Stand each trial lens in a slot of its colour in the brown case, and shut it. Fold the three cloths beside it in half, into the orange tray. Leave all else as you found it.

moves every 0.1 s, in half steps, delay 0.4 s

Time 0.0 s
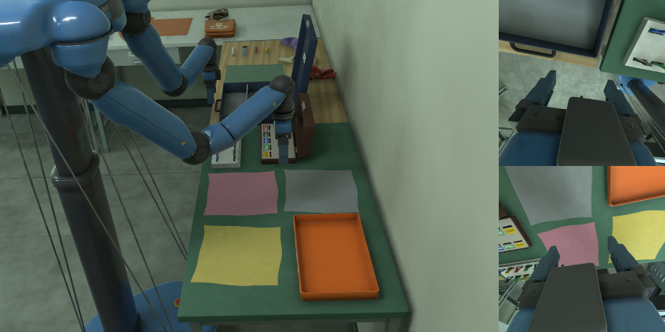C534 R513719583500600500499500400094e449684541 L444743739500600500499500400094e418690664

hold
L501500498
L500500496 B500502500
L501498494 B499503500
L502500492 B499505500
L500500488 B499506500
L502500485 B499508500
L504502481 B498509500
L505500480 B498510500
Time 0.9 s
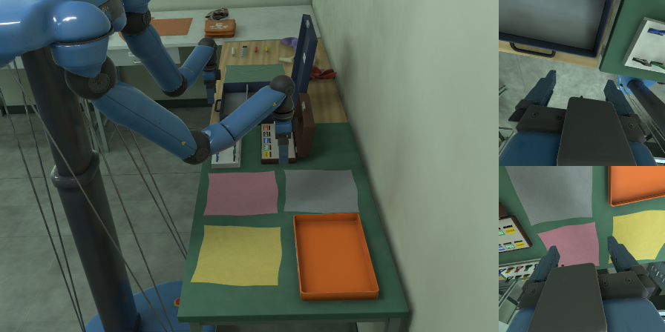C534 R513720583500600500499500400094e449684542 L444743739500600500499500400094e417691664

L503500479 B498511500
L503500474 B497512500
L506500473 B497513500
L504500472 B497514500
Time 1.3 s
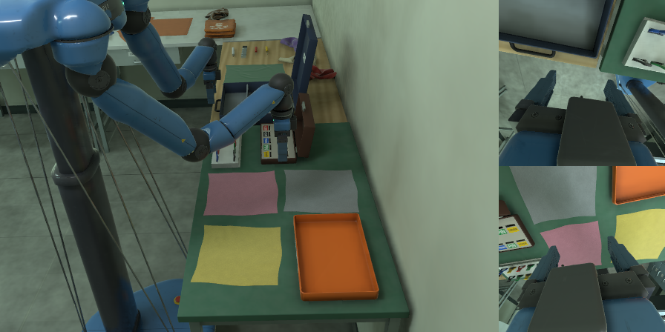C534 R512720587500600500499500400094e448684545 L444743739500600500499500400094e416692664

L504498472 B497515500
L505500471 B497516500
L506500469 B497516500
L506502469 B497516500
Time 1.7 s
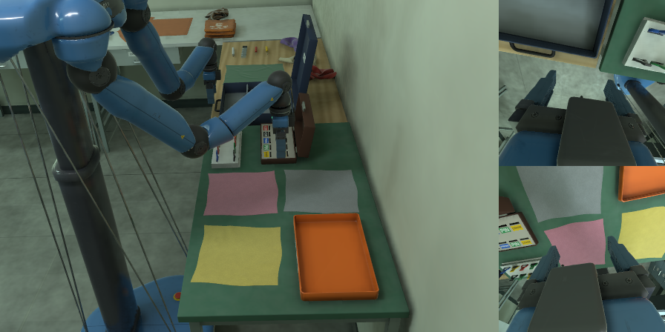C534 R511720592500600500499500400094e447684550 L444743739500600500499500400094e415695665

L506500469 B497516500
L504498468 B497515499
L505498471 B497515499
L506500469 B497515500
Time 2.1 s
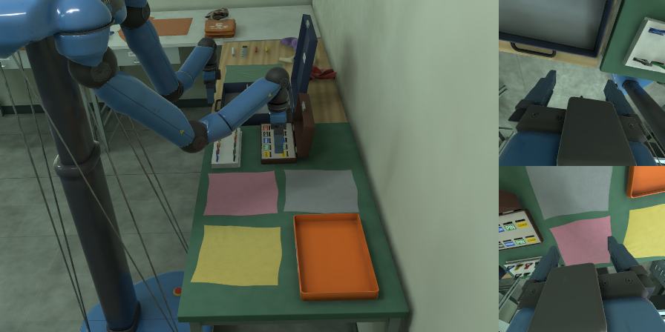C534 R510720599500600500499500400094e446684557 L444743739500600500499500400094e413697666

L505500471 B497514500
L504500472 B498513500
L505500475 B498513500
L504500477 B498512500
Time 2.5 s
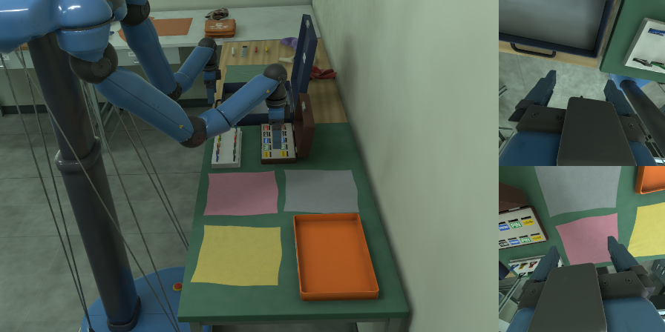C534 R508720606500600500499500400094e444684564 L444743739500600500499500400094e410699668

L505500480 B498511500
L504498481 B498509500
L503498483 B498508500
L502500485 B499507500
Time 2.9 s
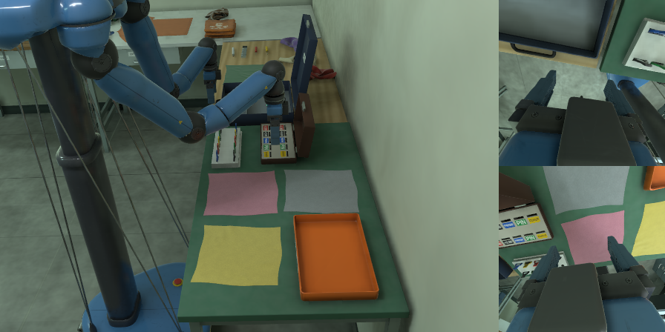C534 R507719612500600500499500400094e443684570 L444743739500600500499500400094e408701669

L501500489 B499505500
L501498494 B499503500
L501498494 B499502500
hold
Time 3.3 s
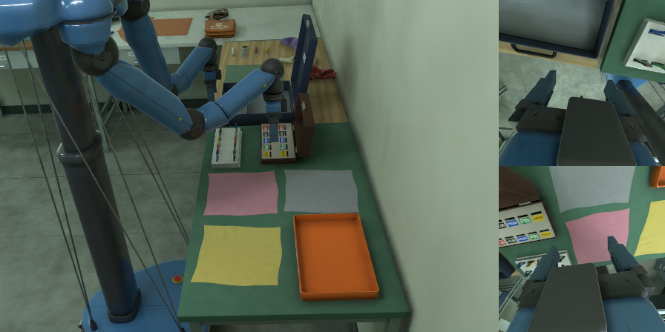C534 R507720616500600500499500400094e442684575 L444743739500600500499500400094e406702671

hold
R499500497500496500460 L502498497500496500460
R499502493500492500460 L504498493500492500460
R497504489500488500460 L506498490500490500460
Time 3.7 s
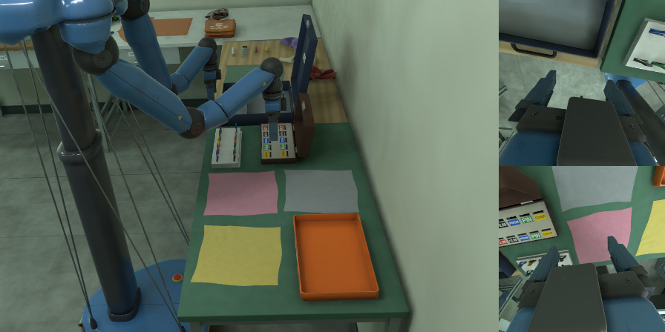C534 R506720618500600500499500400094e442684576 L444743739500600500499500400094e406702671

R496506486500486500500 L508498486500486500500
R495508481500482500467 L510496483500480500460
R494510478500478500500 L512496479500476500460
R493510476500472500500 L514496476500474500468
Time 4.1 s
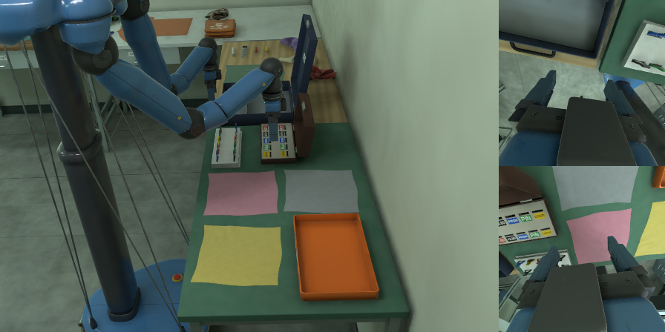C534 R506720617500600500502500400094e442684576 L444743738500600500502500400094e406702671

R492512473500470500500 L515496474500470500500
R493514471500468500500 L517494470500468500500
R493514471500466500500 L516494468500466500500
R492514468500464500500 L518494469500464500500
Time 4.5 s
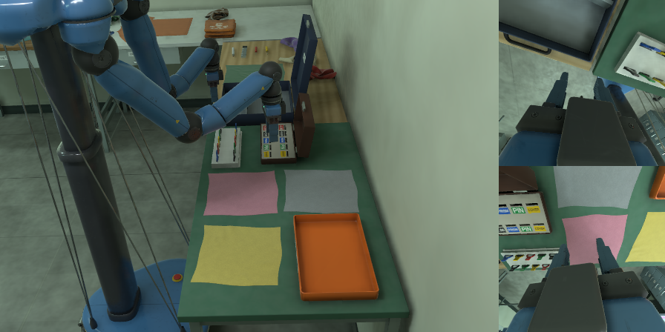C534 R505722613500600500516500401054e440686573 L447742735500600500517500401044e405702669

R492512468500464500500 L519496470498464499500
R490514469500466500500 L518496469498466499500
R492514470500466500500 L518496469500466500500
R492514468498466499500 L519498470500466500500
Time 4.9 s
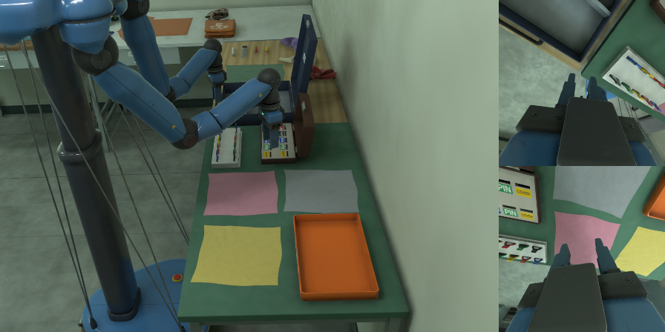C534 R504725607500600500540500408050e437690570 L450741728500600500540501408026e405703666

R492514468498466499500 L519500470500466500500
R492514470500466500500 L519500470500466500500
R492514470500464500500 L519500470500464500500
R492514468500464500500 L518502471499464497500
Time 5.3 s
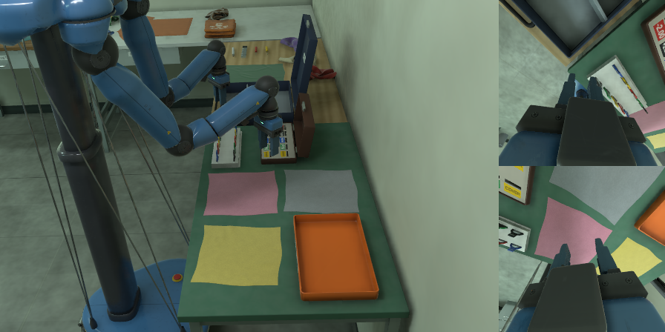C534 R502728600500600501564500423050e434693565 L455740721500600500564500423026e404703663

R492514468500466500500 L520504472499466497500
R492514470500466500500 L521506471500466500500
R492512470500466500500 L521508471500466500500
R492512470500468500500 L522508473500466500500
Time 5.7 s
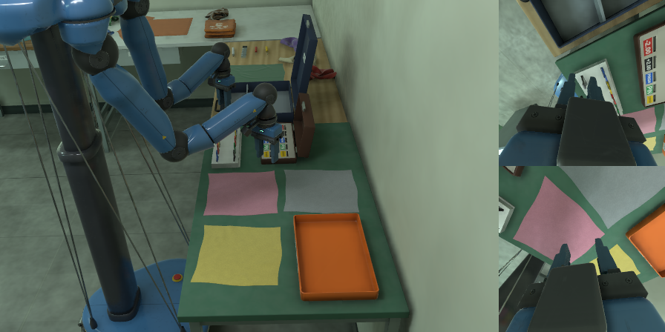C534 R500731593500600500582500443050e430695562 L459740715499600500582501443026e404704661

R493512471498468499500 L520506477498468499500
R493512476498472499500 L516506479498472499500
R494510478500476500500 L515506481500476500500
R496508482500480500500 L514504483500480500500
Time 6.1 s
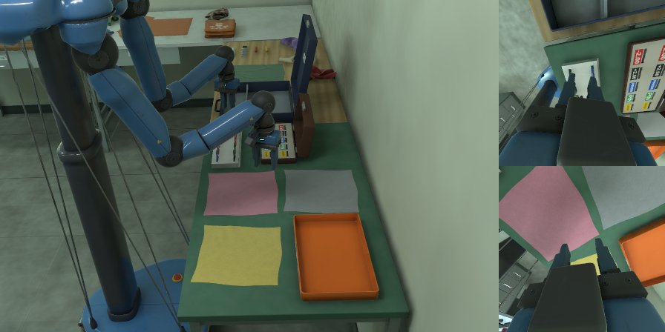C534 R498734586500600501594500467050e427697558 L464742708500600501594500467026e403704659

R496506486500484500500 L510504487500484500500
R497504489500488500500 L508504490500488500500
R498502492500492500500 L504502493500492500500
L502500497501496498500
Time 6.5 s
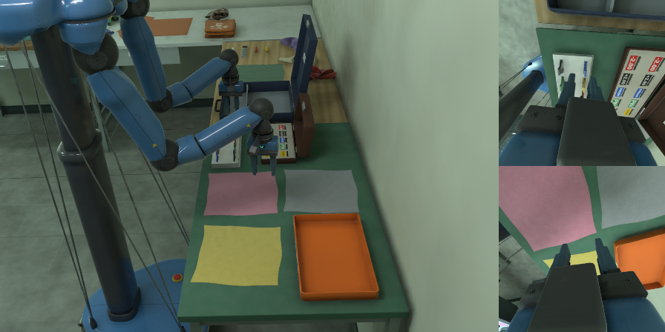C534 R497737581500600500599500489050e424699555 L468743703500600500599500489026e404704659

R498500499
hold
R500500500
L500500500500500500494
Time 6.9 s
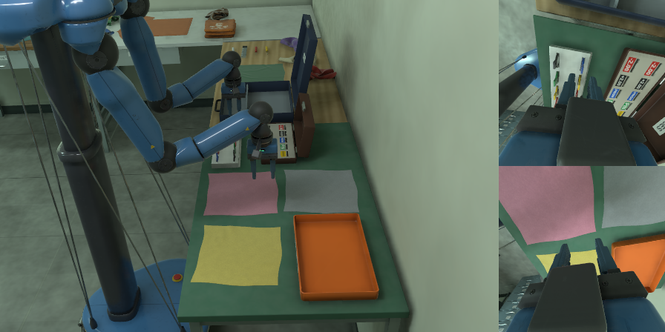C534 R496738578500600501600500498050e423699554 L470744701499600500600501499026e404704659

L500510500
R500500500500498500500 L500522500
L500534500
L499542502
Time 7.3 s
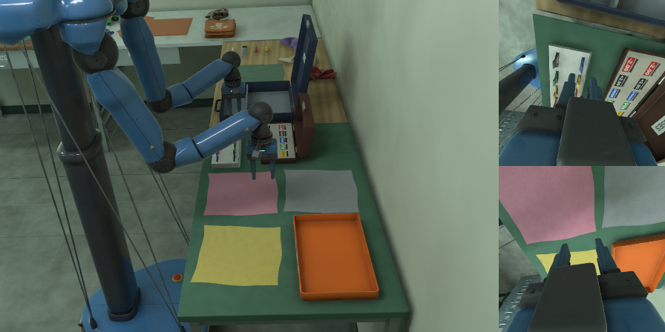C534 R496738578500600501600500499050e422699554 L470744701500600501600500499026e404704658

L499546502
L502546501
L502536501
L500524500
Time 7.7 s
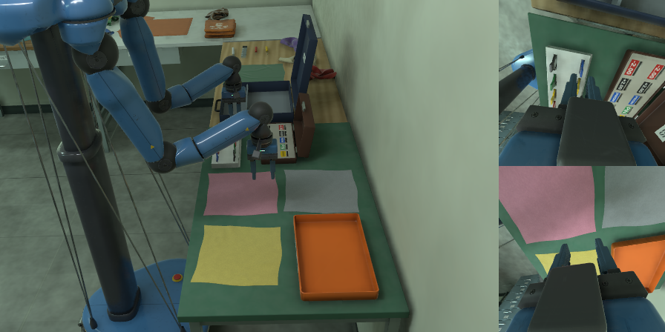C534 R496738578500600500600500500050e422699554 L470750701500600501600500499020e403704658

L498514499
hold
hold
hold
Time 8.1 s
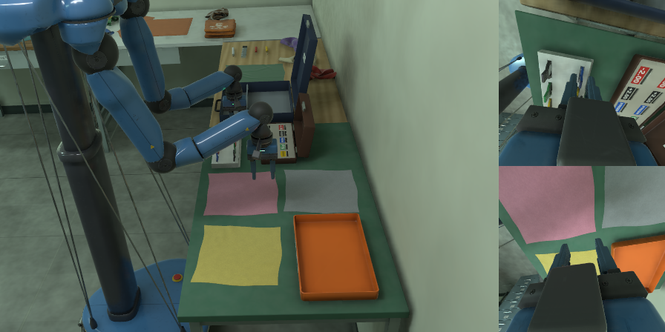C534 R496738578500600500600500499050e422699554 L470759701500600500600500499020e403704658

L500500500500500500497
hold
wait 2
L500498500500500500497
hold
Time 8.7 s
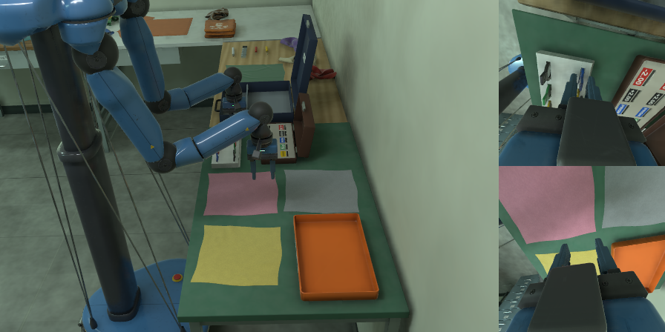C534 R496738578500600500600500499050e422699554 L470761701500600501600500499020e402704658

L500498500500500500497
hold
L500500500500500500497
hold
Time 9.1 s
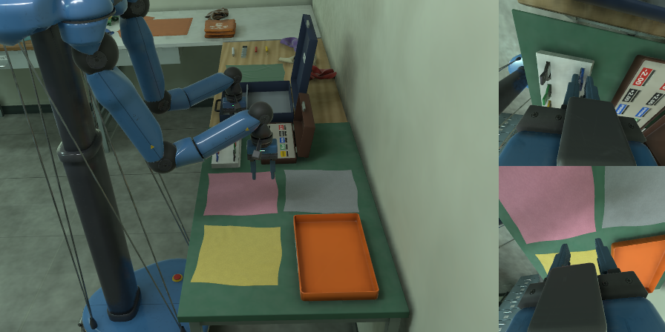C534 R496738578500600500600500499050e422699554 L470760701500600501600500499014e403704658

L500500500500500500497
hold
hold
hold
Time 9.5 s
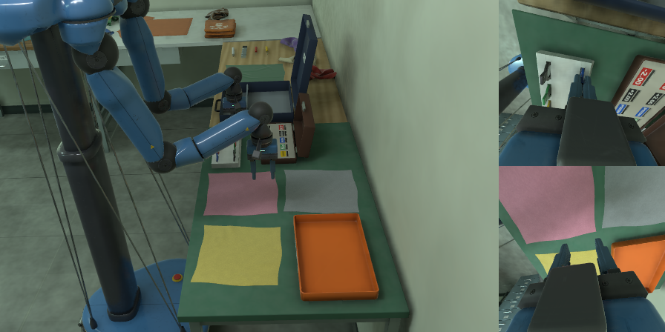C534 R496738578500600500600500499050e422699554 L470760701500600501600500499007e403704658

hold
L500500500498500499506
hold
L500500500500500500500
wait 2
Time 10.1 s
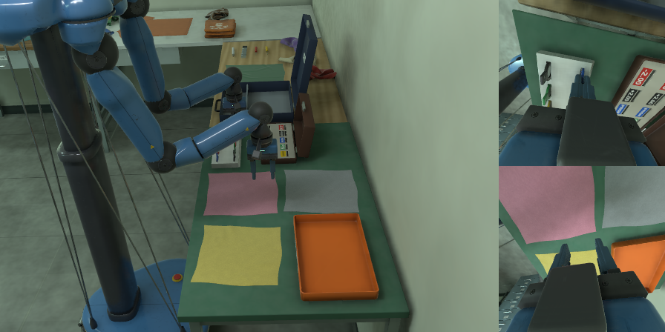C534 R496738578500600500600500499050e422699554 L470760701500600500600500499004e403704658

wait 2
L500492500
L500482500
L500472500
L502464501
L505456498
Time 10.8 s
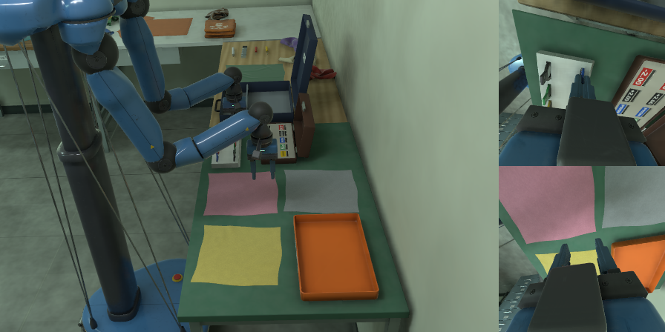C534 R496738578500600500600500499050e422699554 L470760701500600500600500499004e403704658

L513452493
L533460486
L553474479
L562488475
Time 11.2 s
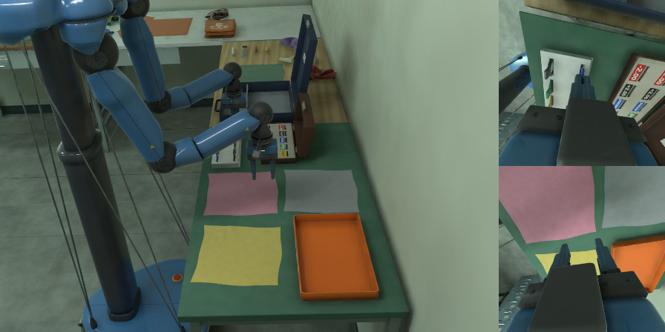C534 R496738578500600500600500499050e422699554 L470755701500600500600500499004e403704658

L565498474
L566500473
L565498474
L565498474
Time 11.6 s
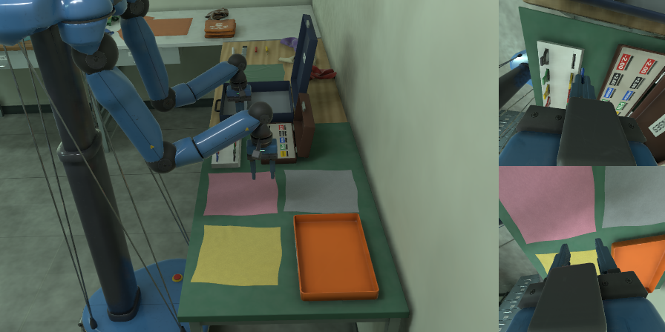C534 R496738578500600500600500499050e422699554 L477746698500600500600500499004e409703660

L565498474
L565498474
L563500473
L563500473
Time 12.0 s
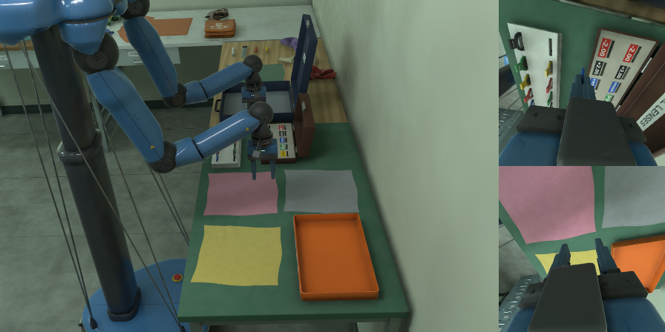C534 R496738578500600500600500499050e422699554 L492746692500600500600500499004e419701663

L563498473
L559502476
L550508480
L532518488
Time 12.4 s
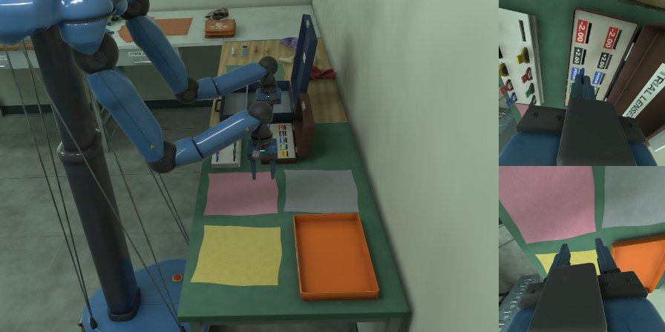C534 R496738578500600500600500499050e422699554 L506746687500600500600500499004e430697664

L515528494
L504526497
L500518500
hold
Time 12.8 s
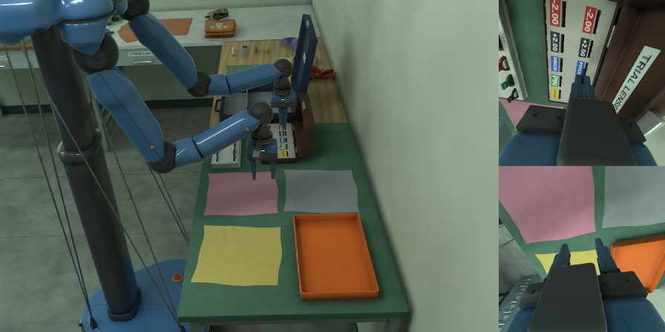C534 R496738578500600500600500499050e422699554 L519747681500600500600500499004e442691663

L500502500
hold
hold
hold
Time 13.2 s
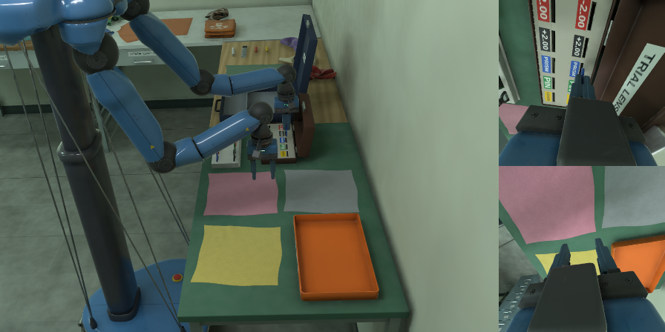C534 R496738578500600500600500499050e422699554 L521753681500600500600500499004e443690663

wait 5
L497502498
L496504495
L496508495
L498510499
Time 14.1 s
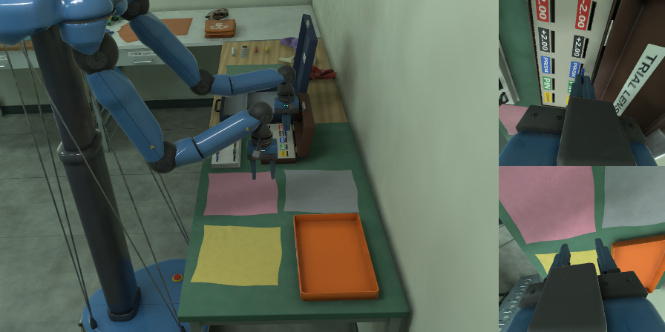C534 R496738578500600500600500499050e422699554 L521753681500600500600500499004e443690663

L500510500
L500510500
L500510500
L500510500
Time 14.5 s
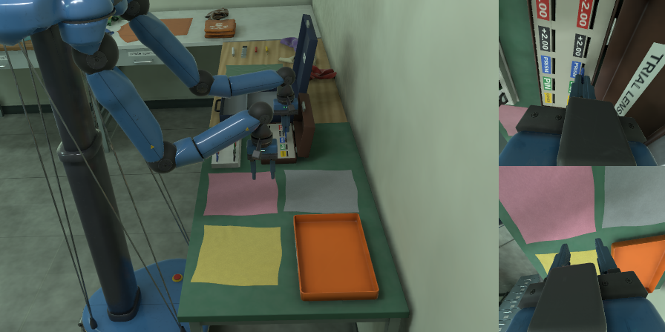C534 R496738578500600500600500499050e422699554 L521755680500600500600500499004e443690663

L500510500
L498510499
L498510499
L497510501
